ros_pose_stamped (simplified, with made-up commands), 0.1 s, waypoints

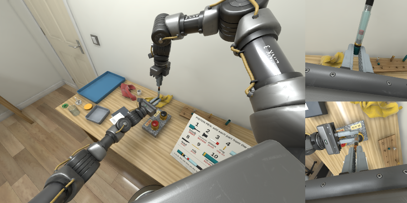R 599 -239 324, 1 1 -100, 48 -88 -1, 5. L 598 -237 194, 43 -90 -1, -90 -43 -1, 12. Base. Head -20 48. Camera 124 -27 749, 63 -23 -74, -34 -94 0
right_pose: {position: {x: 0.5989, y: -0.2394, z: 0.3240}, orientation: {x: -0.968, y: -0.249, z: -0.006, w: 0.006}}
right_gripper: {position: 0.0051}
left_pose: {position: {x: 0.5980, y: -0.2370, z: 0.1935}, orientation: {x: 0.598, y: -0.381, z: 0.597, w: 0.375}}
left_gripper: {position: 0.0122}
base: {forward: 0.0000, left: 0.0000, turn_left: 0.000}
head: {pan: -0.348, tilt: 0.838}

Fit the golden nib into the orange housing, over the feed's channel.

right_pose: {position: {x: 0.5989, y: -0.2394, z: 0.3080}, orientation: {x: -0.968, y: -0.249, z: -0.006, w: 0.005}}
right_gripper: {position: 0.0000}
left_pose: {position: {x: 0.5975, y: -0.2368, z: 0.1939}, orientation: {x: 0.597, y: -0.379, z: 0.596, w: 0.381}}
left_gripper: {position: 0.0003}
base: {forward: -0.0003, left: 0.0000, turn_left: 0.000}
head: {pan: -0.340, tilt: 0.838}
